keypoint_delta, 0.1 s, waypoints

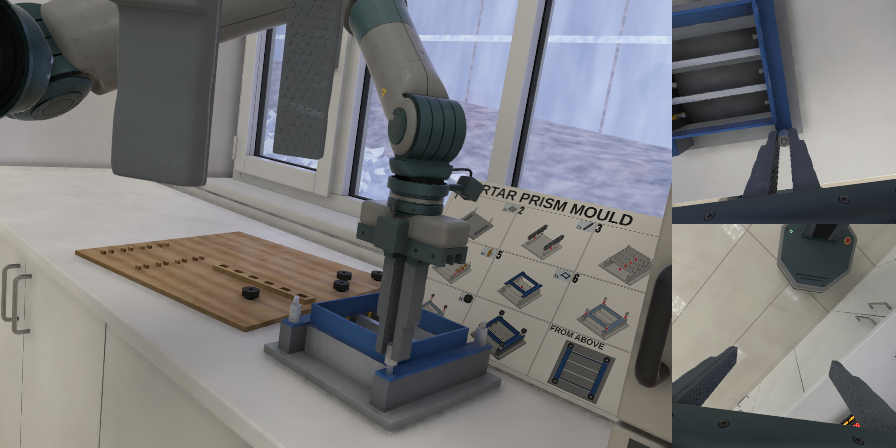R -31 14 231, 0 100 0, 21 0 98, 128. L 104 268 675, 0 100 0, 68 0 -74, 14. Base. Camera 361, 2 19 98, 99 -13 0

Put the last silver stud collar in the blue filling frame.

R501500501 L500505501491501509510501488 B500500500
